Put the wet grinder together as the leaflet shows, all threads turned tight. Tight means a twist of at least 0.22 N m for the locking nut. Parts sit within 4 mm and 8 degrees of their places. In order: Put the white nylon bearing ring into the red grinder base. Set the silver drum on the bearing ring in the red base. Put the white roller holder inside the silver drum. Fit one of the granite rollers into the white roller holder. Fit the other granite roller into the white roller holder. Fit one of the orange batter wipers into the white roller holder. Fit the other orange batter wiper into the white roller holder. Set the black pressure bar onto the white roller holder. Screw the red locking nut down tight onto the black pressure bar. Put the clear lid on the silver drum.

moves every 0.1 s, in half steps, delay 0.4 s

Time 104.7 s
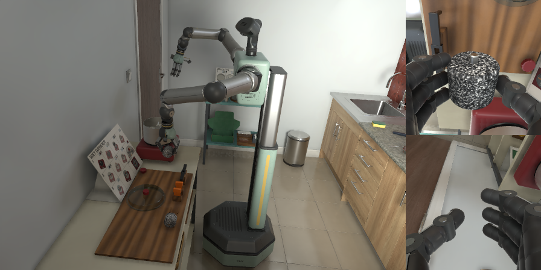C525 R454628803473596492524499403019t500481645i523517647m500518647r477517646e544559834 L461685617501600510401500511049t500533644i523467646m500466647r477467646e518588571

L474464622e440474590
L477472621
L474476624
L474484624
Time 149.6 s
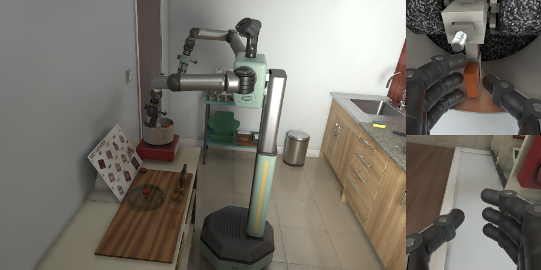C525 R466627803472596496512499401019t500481645i523517647m500518647r477517646e558559821 L422689709476595518476512404021t500520644i523484646m500481647r477483646e472597633

L506486495
L511462491e499472491
L514442488t500504501i500496500m500497500r500496500
L515436486t500507501i500492500m500493500r500492500
L520448475499506497500t500511501i500489500m500490500r500489500
L531462455497518495500t500509500m500491500
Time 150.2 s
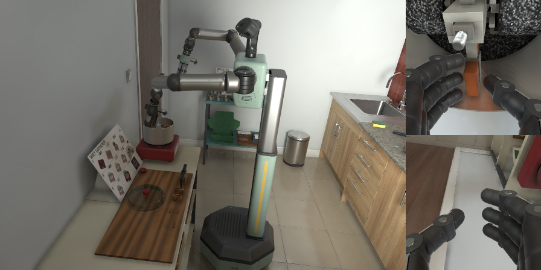C525 R466628803472596496512499401019t500481645i523517647m500518647r477517646e558559821 L423688708476595518476512404022t500520644i523482646m500481647r477481647e472597632

L546480428498532493500
L558494407496542492500
L568506396494546492500
L572512391494548492500
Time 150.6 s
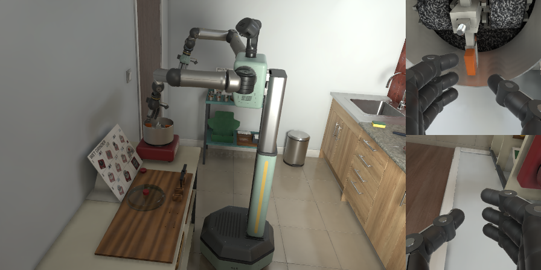C525 R466627803472596496512499401019t500481645i523517647m500518647r477517646e558559822 L426676704477596518472511405035t500527645i523474647m500474647r477474647e472589627

L571520394492548493500e526492416
L570528396492550493500
L569536400492550493500
L567544400491548495500
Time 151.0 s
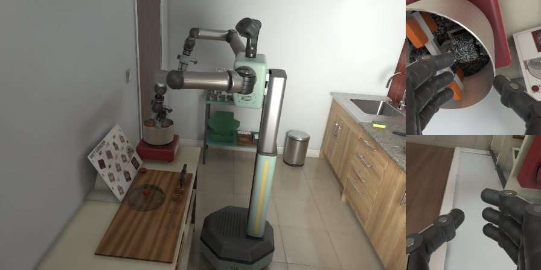C525 R466627803472596496512499401019t500481645i523517647m500518647r477517646e558559821 L439675685488597520445510417044t500531645i523470647m500470647r477470647e474586607

L566552403491548495500
L566556403490548497500
L565556405490548499500
L565556405490548499500e531512455
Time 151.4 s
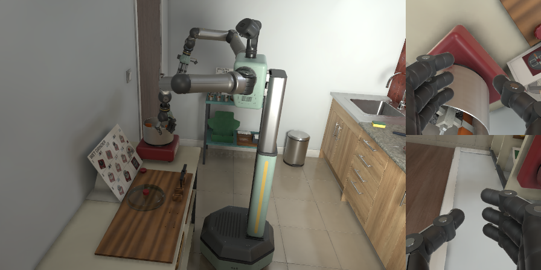C525 R466627803472596496512499401019t500481645i523517647m500518647r477517646e558559821 L454682663498599517419508442044t500532645i523470647m500470647r477470647e481586588

L565554407490548499500e530512457
L562552410492548500500e533516460
L556548421492542500500e535522461
L541534442493530502500e532526466
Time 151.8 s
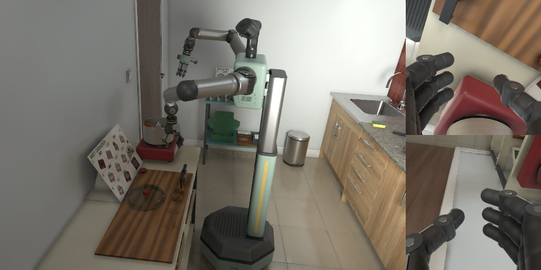C525 R466627803472596496512499401019t500481645i523517647m500518647r477517646e558559821 L468695642505600509404507474044t500532645i523470647m500470647r477470647e489590575

L527520462496518501500e522518477
L511508485498508499500
L503500499500502500500
hold
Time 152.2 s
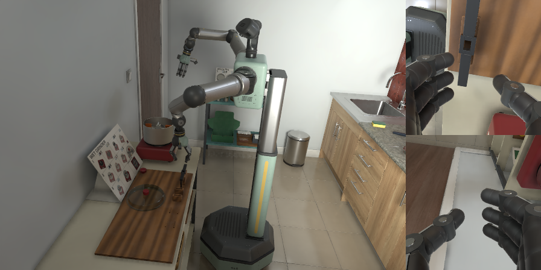C525 R466627803472596496512499401019t500481645i523517647m500518647r477517646e558559821 L480705624506600501400506505044t500532645i523470647m500470647r477470647e497593566

hold
L503498499
L503502499
L503520499
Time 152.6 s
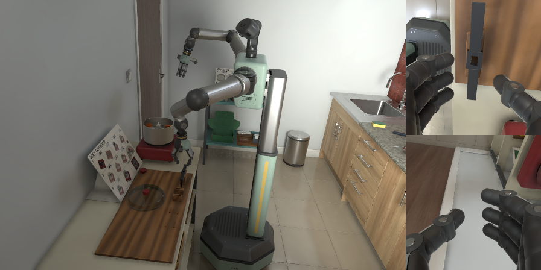C525 R466627803472596496512499401019t500481645i523517647m500518647r477517646e558559821 L482707621506600499401506511044t500532645i523470647m500470647r477470647e500596563

L502542501
L502556501
L503558499t500498500i500502500m500502500r500502500
L503548499t500497500i500501500
L504534499t500492498i500504499m500505499r500505499
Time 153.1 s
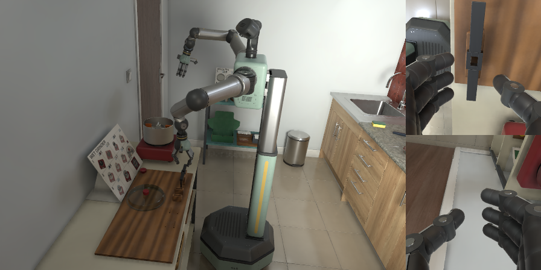C525 R466627803472596496512499401019t500481645i523517647m500518647r477517646e558559821 L483709621506600499401506511044t500532645i523470647m500470647r477470647e500597563

L504516499t500499500i500501500m500501500r500502500
Li500501500m500501500
Lt500502501r500499500
Lt500499500i500501500m500502500r500502500
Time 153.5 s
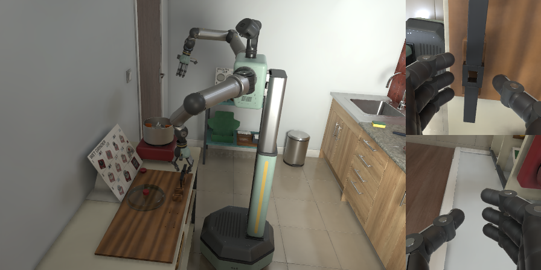C525 R466627803472596496512499401019t500481645i523517647m500518647r477517646e558559821 L483721621506600499401506511042t500531645i523471647m500471647r477471647e497603566

Lt500495500i500505500m500505500r500506500
Lt500491500i500508500m500509500r500509500
Lt500489500i500511500m500511500r500511500
Lt500488500i500511500m500511500r500507500
Lt500495500i500505500m500506500r500506500
